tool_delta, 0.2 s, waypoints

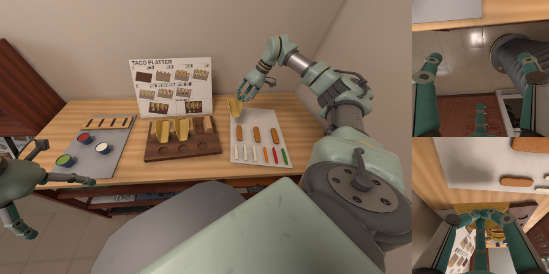R 181 406 586, -35 94 1, -50 -17 -85, 1, tips 0 -7 146, 7 4 146, -9 6 147. L -400 385 109, 0 100 0, 88 0 48, 142, tips 0 82 147, 71 -41 147, -71 -41 147. Base. Head -29 50. Camera 554, 0 77 64, 100 0 0

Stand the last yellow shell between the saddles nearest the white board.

R467552508497500493499t500505497i494497496m508495495 L500500500500500500500 B500500500
